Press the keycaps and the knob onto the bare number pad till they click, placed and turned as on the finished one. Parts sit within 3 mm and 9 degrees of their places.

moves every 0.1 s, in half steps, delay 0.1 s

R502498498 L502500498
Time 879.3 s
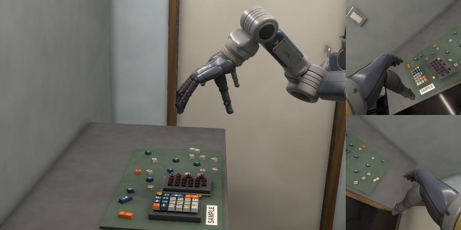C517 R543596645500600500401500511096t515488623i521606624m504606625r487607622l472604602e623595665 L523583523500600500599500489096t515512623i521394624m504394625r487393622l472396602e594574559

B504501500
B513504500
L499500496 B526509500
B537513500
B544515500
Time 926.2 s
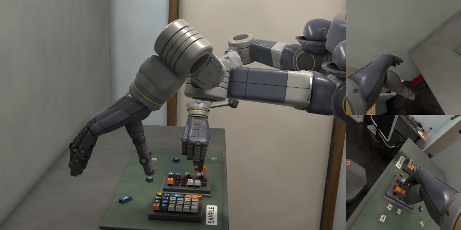C517 R524638562499600500492500400004t515532624i516559626m507544572r490540564l479539558e563567652 L479582432500600500599500489096t515512623i521394624m504394625r487393622l472396602e522558493

hold
R502502500
hold
hold
hold
hold
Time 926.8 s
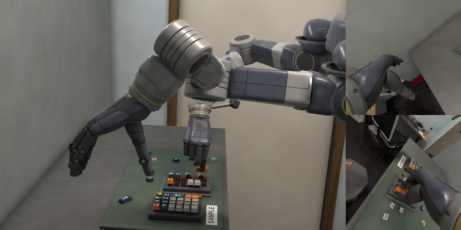C517 R525638562500600500492500400004t515532624i516559626m507544572r490540564l479539558e564567652 L479583432500600500599500489096t515512623i521394624m504394625r487393622l472396602e522558493

hold
hold
hold
R502500500
R502500498
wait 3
R500504500500502500500
R500510498500504500500
R500512498500504500500e495502497
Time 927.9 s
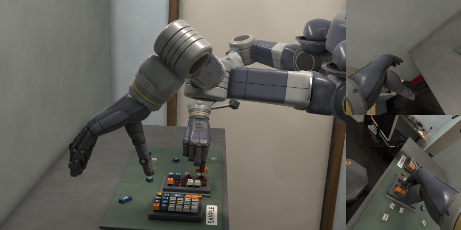C517 R524639562500600500490500400004t515532624i516559626m507544572r490540564l479539558e563568651 L479583432500600500599500489096t515512623i521394624m504394625r487393622l472396602e522558493

R502514498e495504497
R502510500e498506498
R502508500e498506498
R502502502t500501500i500499500e500504500
R502498500t500499500i500501500e500504500
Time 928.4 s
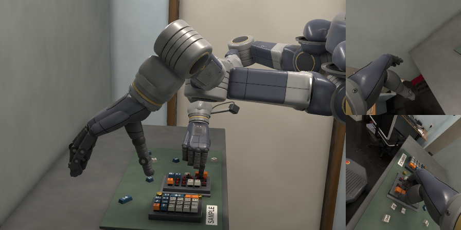C517 R524642561500600500490500401005t515531624i516559626m507544572r490540564l479539558e563569651 L479583432500600500599500489096t515512623i521394624m504394625r487393622l472396602e522558493

R502494500t500498500i500502500e500496502
R502492500t500496500i500504500
R502488500t500495500i499505500
R502484502t500497500i499506500m500500501r500500501l500500501
R502486512500508500500t501500500
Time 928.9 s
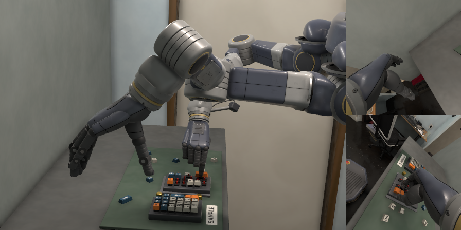C517 R524640561500600500490500401012t515526624i515564626m507544572r490540564l479539558e563567651 L479583431500600500599500489096t515512623i521394624m504394625r487393622l472396602e522558493

R499490527498520500500m500500502
R495494552498536500500t500501500r500500501e544472529
R495498572500550500500e559460536
R493500587500560500500e564454531
R492500593500566500500
